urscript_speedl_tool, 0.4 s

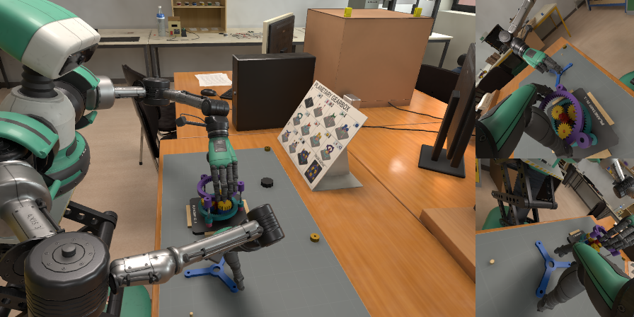R -22 600 545, -1 100 1, -64 -1 77, 96, tips 15 -12 123, 24 106 124, 7 106 125, -10 40 66, -22 39 60. L -52 530 789, 0 100 0, -20 0 98, 96, tips 15 17 121, 21 -111 122, 4 -110 124, -12 -106 122, -28 -102 104. Base. Camera 1377, 1 49 87, 100 -2 0

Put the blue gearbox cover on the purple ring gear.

speedl(in_tool([0.000, 0.000, 0.000, 0.00, 0.00, 0.00]), a=5) # right
rq_move(0) # right
set_thumb([0.000, 0.000, 0.000]) # right
set_index([0.000, 0.000, 0.000]) # right
set_middle([0.000, 0.000, 0.000]) # right
set_ring([0.000, 0.000, 0.000]) # right
set_little([0.000, 0.000, 0.000]) # right
speedl(in_tool([-0.002, -0.001, 0.018, -0.03, 0.05, -0.03]), a=5) # left
rq_move(0) # left
set_thumb([0.000, 0.000, 0.000]) # left
set_index([0.000, 0.000, 0.000]) # left
set_middle([0.000, 0.000, 0.000]) # left
set_ring([0.000, 0.000, 0.000]) # left
set_little([0.000, 0.000, 0.000]) # left
set_base([0.000, 0.000, 0.000])
